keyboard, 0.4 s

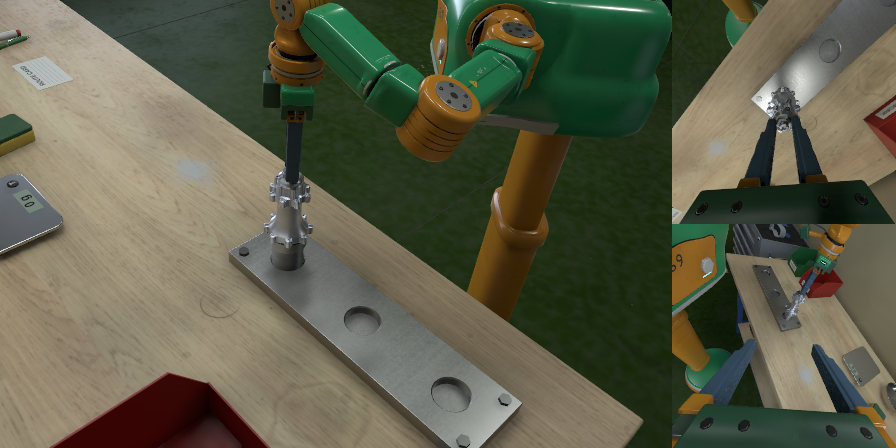R -3 407 1053, 4 61 -79, -92 -28 -26, 80. L -18 530 710, -1 100 -1, 8 -1 -100, 21. Camera 1628, 5 66 75, 100 -8 0

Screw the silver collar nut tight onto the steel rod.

R> a1 s2 L> a1 r4 s1 z21
